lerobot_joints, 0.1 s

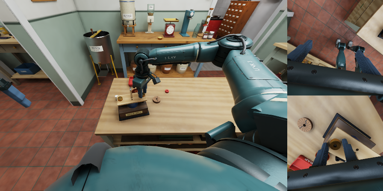R joints 97 42 -103 102 -86 81 -158, 463 -176 147, 0 0 -100, -60 80 0, 36. L joints 121 60 -104 106 -72 98 -135, 421 292 300, 0 0 -100, 0 -100 0, 110. Torso joints 399. Base. Head -23 46. Camera 104 -31 528, 64 -27 -72, -39 -92 0
{"right_j1.pos": 97.2, "right_j2.pos": 41.7, "right_j3.pos": -102.8, "right_j4.pos": 101.7, "right_j5.pos": -86.4, "right_j6.pos": 80.9, "right_j7.pos": -157.9, "right_grip.pos": 33, "left_j1.pos": 121.3, "left_j2.pos": 60.2, "left_j3.pos": -104.4, "left_j4.pos": 106.0, "left_j5.pos": -71.8, "left_j6.pos": 98.3, "left_j7.pos": -134.8, "left_grip.pos": 100, "t1.pos": 399.0, "forward.pos": 0.0, "left.pos": 0.0, "turn_left.pos": 0.0, "pan.pos": -22.8, "tilt.pos": 45.8}

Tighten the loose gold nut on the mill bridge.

{"right_j1.pos": 96.9, "right_j2.pos": 41.7, "right_j3.pos": -102.6, "right_j4.pos": 101.7, "right_j5.pos": -86.7, "right_j6.pos": 81.1, "right_j7.pos": -142.3, "right_grip.pos": 0, "left_j1.pos": 121.3, "left_j2.pos": 60.2, "left_j3.pos": -104.5, "left_j4.pos": 106.0, "left_j5.pos": -71.8, "left_j6.pos": 98.3, "left_j7.pos": -134.8, "left_grip.pos": 100, "t1.pos": 398.9, "forward.pos": 0.0, "left.pos": 0.0, "turn_left.pos": 0.0, "pan.pos": -22.7, "tilt.pos": 45.7}
